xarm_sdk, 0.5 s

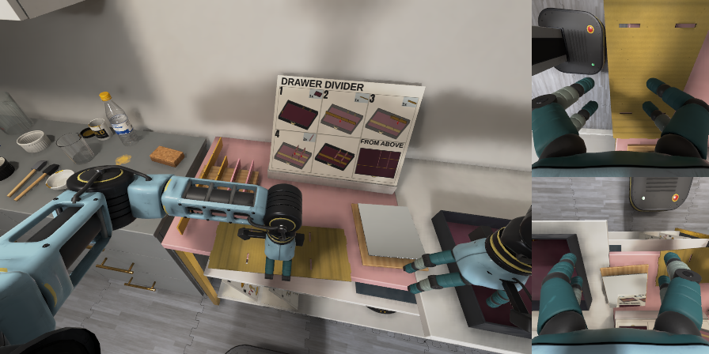R 315 -301 172, 0 0 -100, 0 100 0, 112, tips 19 -66 131, 19 66 131, -19 66 131, -19 -66 131. L 355 20 58, -1 0 -100, 100 7 -1, 65, tips 19 40 125, 19 -40 125, -19 -40 125, -19 40 125. Base. Head 10 49. Camera 130 12 619, 65 11 -75, 17 -99 0
right.set_servo_cartesian([315.4, -301.0, 171.7, 179.9, -0.1, 180.0])
right.set_gripper_position(850)
right.move_thumb(18.6, -65.9, 131.1)
right.move_index(18.6, 65.7, 131.2)
right.move_middle(-18.6, 65.7, 131.2)
right.move_ring(-18.6, -65.8, 131.2)
left.set_servo_cartesian([355.3, 20.0, 58.3, -179.7, 0.0, 94.0])
left.set_gripper_position(492)
left.move_thumb(18.6, 40.4, 124.9)
left.move_index(18.6, -40.4, 125.0)
left.move_middle(-18.6, -40.3, 125.0)
left.move_ring(-18.6, 40.2, 124.9)
base.move(0.0, 0.0, 0.0)
head.move(9.9, 48.6)

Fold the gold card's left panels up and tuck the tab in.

right.set_servo_cartesian([319.1, -280.3, 167.6, 178.2, -0.2, 199.8])
right.set_gripper_position(684)
right.move_thumb(18.6, -52.4, 131.5)
right.move_index(18.6, 52.7, 131.5)
right.move_middle(-18.6, 52.7, 131.5)
right.move_ring(-18.6, -52.8, 131.5)
left.set_servo_cartesian([356.6, 31.1, 57.6, -181.0, 1.4, 87.3])
left.set_gripper_position(280)
left.move_thumb(18.6, 26.4, 110.9)
left.move_index(18.6, -26.4, 111.0)
left.move_middle(-18.6, -27.3, 111.0)
left.move_ring(-18.6, 27.2, 110.9)
base.move(-0.1, 0.2, 0.0)
